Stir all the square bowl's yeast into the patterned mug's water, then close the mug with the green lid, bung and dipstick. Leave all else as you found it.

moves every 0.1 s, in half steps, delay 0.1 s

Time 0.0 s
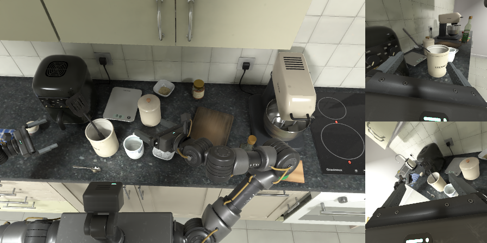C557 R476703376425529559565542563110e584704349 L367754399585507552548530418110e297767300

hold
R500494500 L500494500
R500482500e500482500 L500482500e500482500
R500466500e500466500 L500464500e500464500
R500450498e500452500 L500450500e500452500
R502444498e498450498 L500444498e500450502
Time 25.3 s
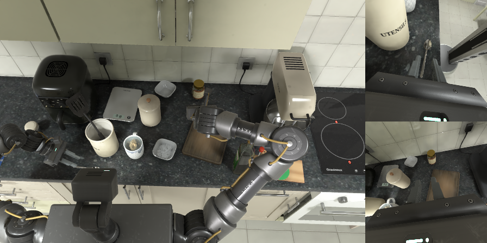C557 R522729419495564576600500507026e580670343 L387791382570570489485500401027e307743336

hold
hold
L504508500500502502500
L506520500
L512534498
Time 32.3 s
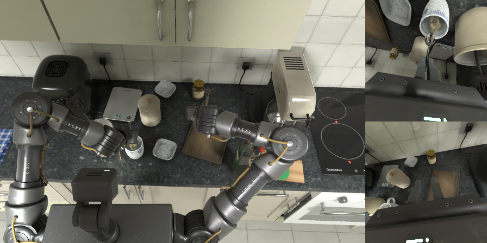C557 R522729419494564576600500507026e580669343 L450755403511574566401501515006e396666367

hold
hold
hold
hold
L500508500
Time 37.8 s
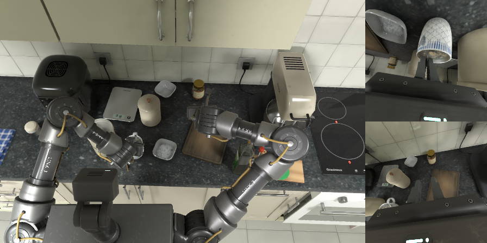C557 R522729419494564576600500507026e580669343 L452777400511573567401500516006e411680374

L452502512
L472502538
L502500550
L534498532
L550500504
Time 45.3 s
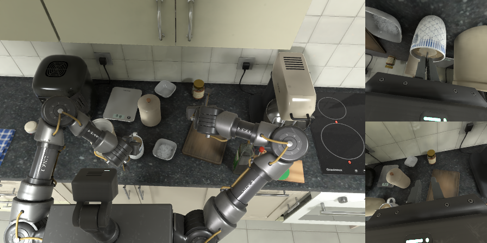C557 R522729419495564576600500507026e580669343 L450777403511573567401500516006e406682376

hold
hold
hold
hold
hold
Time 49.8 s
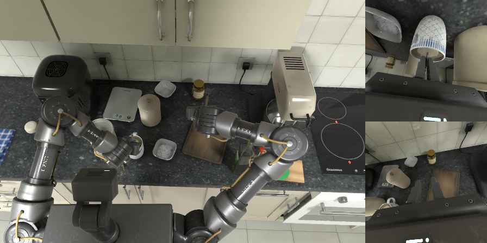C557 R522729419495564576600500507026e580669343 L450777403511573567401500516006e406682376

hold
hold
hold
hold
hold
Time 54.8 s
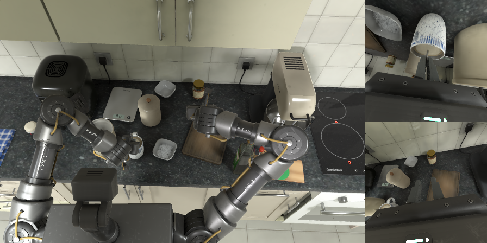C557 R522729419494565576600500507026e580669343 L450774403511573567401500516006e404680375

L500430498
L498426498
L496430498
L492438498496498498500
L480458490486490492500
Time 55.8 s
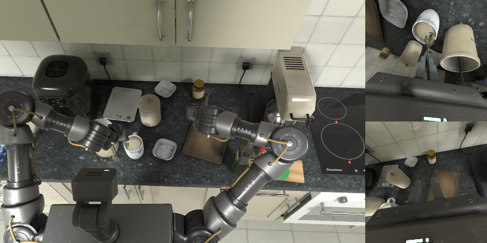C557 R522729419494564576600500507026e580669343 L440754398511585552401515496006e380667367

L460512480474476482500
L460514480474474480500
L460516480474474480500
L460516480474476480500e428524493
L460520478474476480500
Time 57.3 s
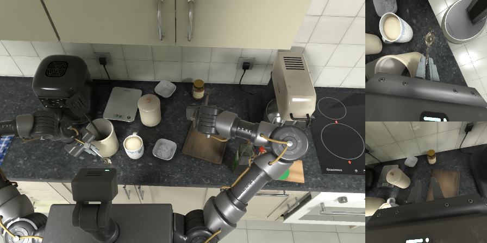C557 R522729419494564576600500507026e580669343 L411772385539592504440529425006e327695358

L460536498476476480500
L460540500474476478500
L462540498476476478500e452550460
L462544498474476480500
L460546494474476480500
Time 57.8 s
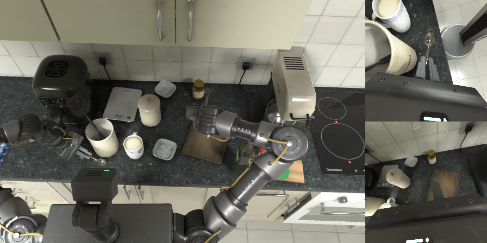C557 R522729419494564576600500507026e580669343 L401782384555583495462520410006e315709349

L458552492472476480500
L458554490472478482500
L460558488474480484500
L466560488476482486500
L478560492484488492500
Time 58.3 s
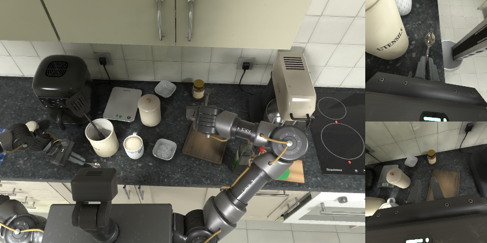C557 R522729419494564576600500507026e580669343 L392795382568572489480503402006e308721341

L490554496
L498540500
L500524500500500500500
L500510500
hold
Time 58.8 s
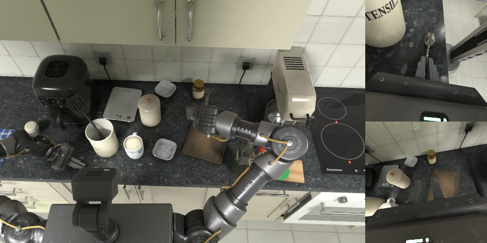C557 R522729419495564576600500507026e580669343 L390804382570571488483500402006e308725342

hold
hold
hold
hold
hold
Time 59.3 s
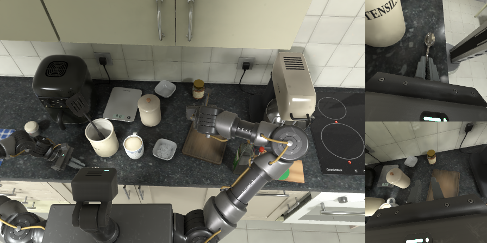C557 R522729419495564576600500507026e580669343 L390804381570571488483501402006e308725342

hold
hold
hold
hold
hold
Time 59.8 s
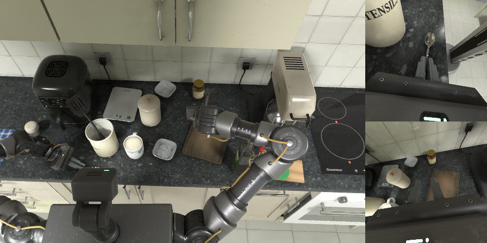C557 R522729419495564576600500507026e580669343 L390804381570571488483501402006e308725342

hold
hold
hold
hold
hold
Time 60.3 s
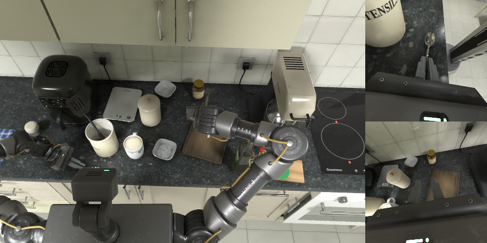C557 R522729419495564576600500507026e580669343 L390804381570571488483501402006e308725342

hold
hold
hold
hold
hold
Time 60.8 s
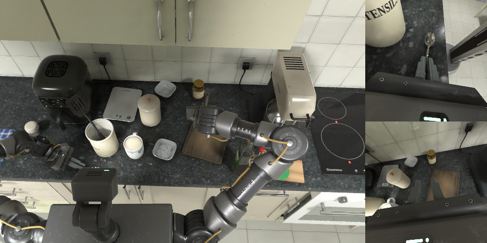C557 R522729419495564576600500507026e580669343 L390804381570571488483501402006e308725342

hold
hold
hold
hold
hold
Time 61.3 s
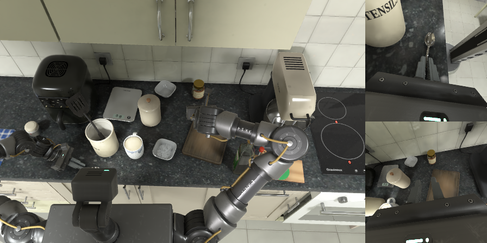C557 R522729419495564576600500507026e580669343 L390804381570571488483501402006e308725342

hold
hold
hold
hold
hold
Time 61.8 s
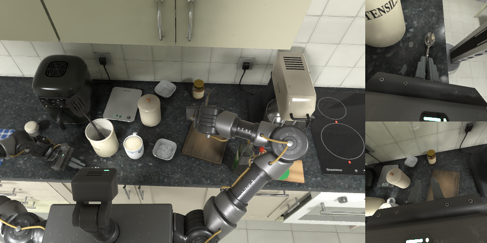C557 R522729419495564576600500507026e580669343 L390804381570571488483501402006e308725342

hold
hold
hold
hold
hold
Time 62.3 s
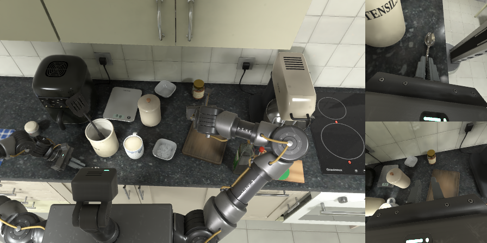C557 R522729419495564576600500507026e580669343 L390804381570571488483501402006e308725342

hold
hold
hold
hold
hold
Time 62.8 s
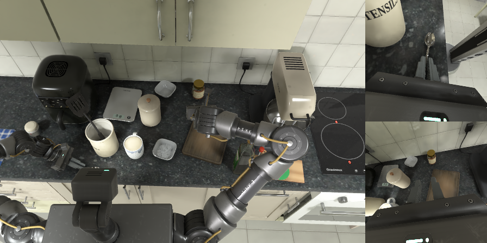C557 R522729419495564576600500507026e580669343 L390804381570571488483501402006e308725342

hold
hold
hold
hold
hold
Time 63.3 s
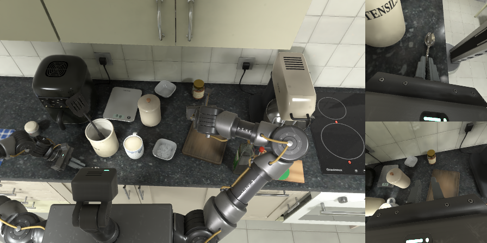C557 R522729419495564576600500507026e580669343 L390804381570571488483501402006e308725342

hold
hold
hold
hold
hold
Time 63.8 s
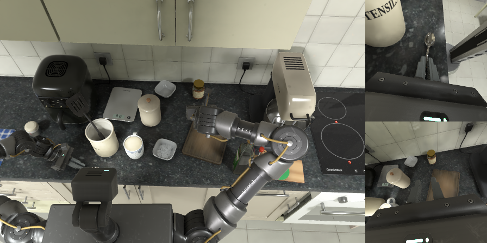C557 R522729419495564576600500507026e580669343 L390804381570571488483501402006e308725342

hold
hold
hold
hold
hold
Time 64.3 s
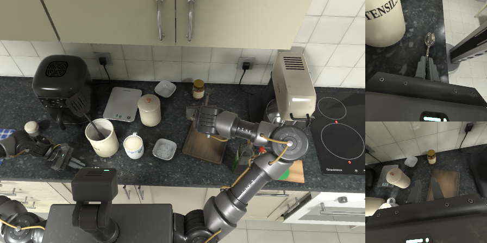C557 R522729419495564576600500507026e580669343 L390804381570571488483501402006e308725342

hold
hold
hold
hold
hold
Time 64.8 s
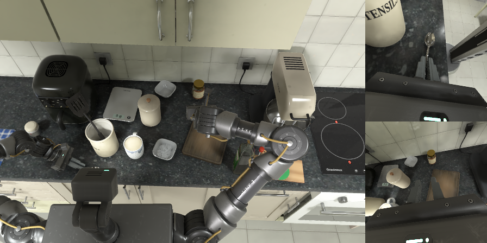C557 R522729419495564576600500507026e580669343 L390804381570571488483501402006e308725342

L500502500500500500518
hold
hold
hold
hold
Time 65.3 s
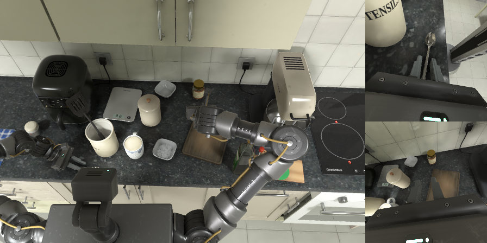C557 R522729419495565576600500507026e580669343 L390804382570571488483501401024e308725342

L500490496
L500474496
L492448502500494500500
L476428506500486498500
L458414508500478498500
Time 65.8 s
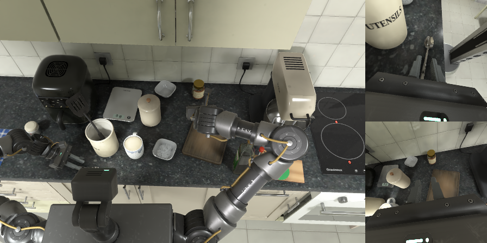C557 R522729419494565576600500507026e580669343 L389795382570571491487500401024e306722338

L446408509500472496500e463470422
L440408509500470496500
L438408511498468496500
L438408513498468496500
L438410513500468496500
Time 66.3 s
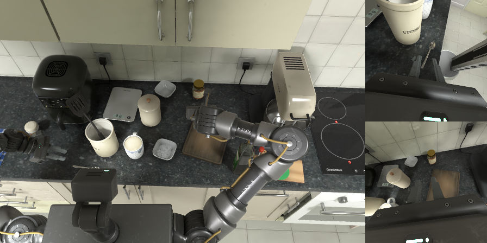C557 R522729419494564576600500507026e580669343 L374773385572568509513500401024e298718319

L448426509500472496500
L462444506500480498500
L480468504500490498500
L492486504500496500500
hold
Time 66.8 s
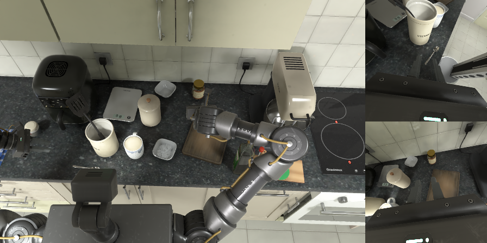C557 R522729419495564576600500507026e580669343 L366761386572567520527500404024e296718310

hold
hold
hold
hold
hold
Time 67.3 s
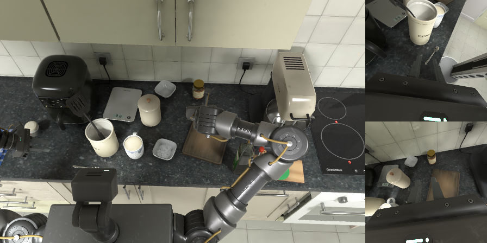C557 R522729419495564576600500507026e580669343 L366761386571567520527500404024e296718310

hold
B494500495
B481500484
B465501470
R504494486 L504494490 B452502459
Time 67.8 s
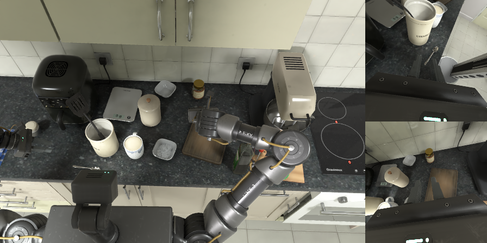C557 R527730411498565576600500503026e582669331 L370762384572567517523499403024e298718310

B444502454
R505496490 B441502454
B445502456
B454502461
B468501473
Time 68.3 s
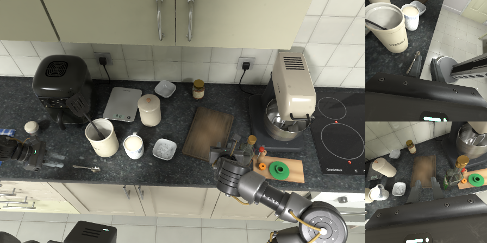C557 R547728366510564576599500487026e588670280 L387760366574567505507500400024e304718307

R500504508 B484500488
R498504511 L500504508
hold
hold
hold
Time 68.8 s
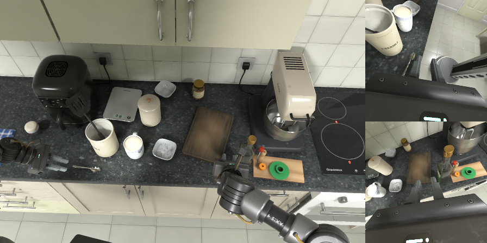C557 R548729362512565575599500485026e588669274 L389761365574567503505500400024e304718306

L500496492
R501498496
hold
hold
hold
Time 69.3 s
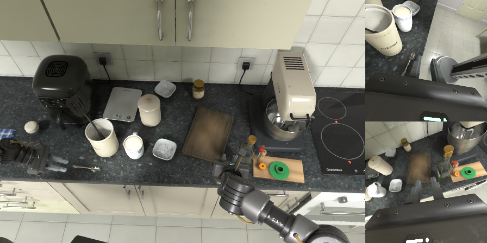C557 R549729361512565575599500485026e588669274 L389761364574567504505500400024e304718306

hold
hold
hold
hold
hold
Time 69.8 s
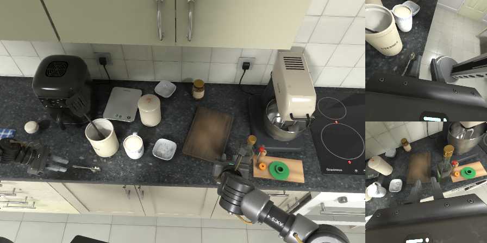C557 R549729361512564576599500485026e588669274 L389761364574567504505500400024e304718306

E498500
E484502
E462504
E445505
E447505
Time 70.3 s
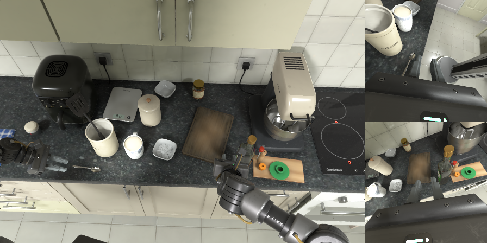C557 R549729361512564576599500485026e588669274 L389761364574567504505500400024e304718306

hold
hold
hold
hold
hold
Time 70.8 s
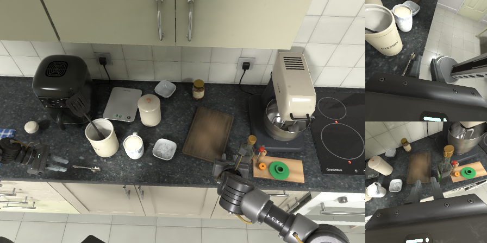C557 R549729361512564576599500485026e588669274 L389761364574567504505500400024e304718306

hold
hold
hold
hold
hold
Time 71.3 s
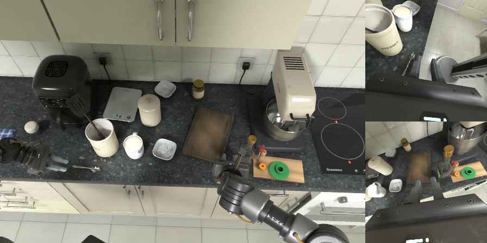C557 R549729361512564576599500485026e588669274 L389761364574567504505500400024e304718306

hold
hold
hold
hold
hold
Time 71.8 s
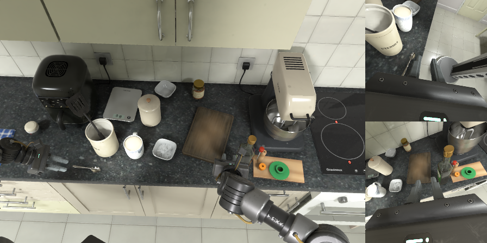C557 R549729361512564576599500485026e588669274 L389761364574567504505500400024e304718306

hold
hold
hold
hold
hold
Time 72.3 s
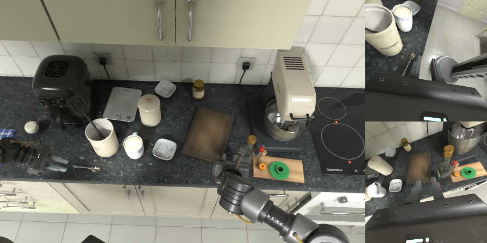C557 R549729361512564576599500485026e588669274 L389761364574567504505500400024e304718306

hold
hold
hold
hold
hold
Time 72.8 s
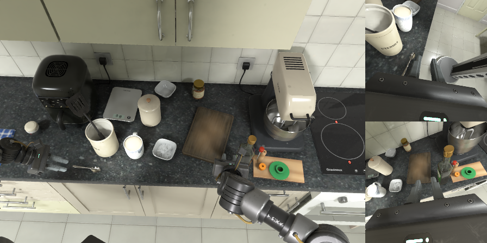C557 R549729361512564576599500485026e588669274 L389761364574567504505500400024e304718306

hold
hold
hold
hold
hold
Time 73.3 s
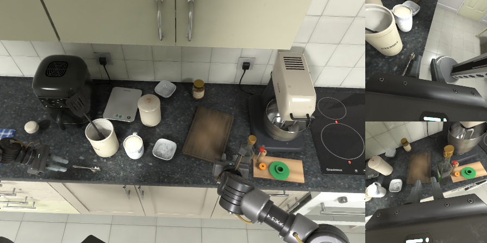C557 R549729361512564576599500485026e588669274 L389761364574567504505500400024e304718306

hold
hold
hold
hold
hold
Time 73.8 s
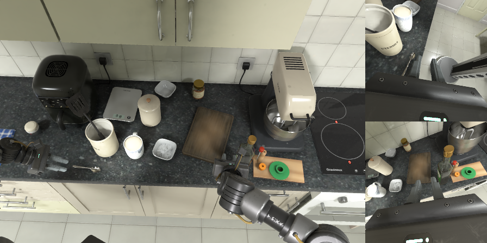C557 R549729361512564576599500485026e588669274 L389761364574567504505500400024e304718306

hold
hold
hold
hold
hold
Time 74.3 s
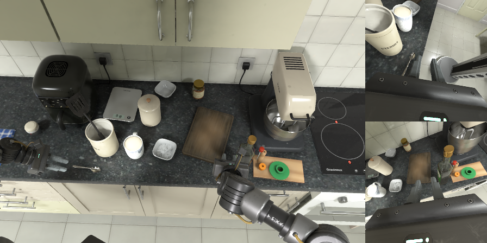C557 R549729361512564576599500485026e588669274 L389761364574567504505500400024e304718306

hold
hold
hold
hold
hold
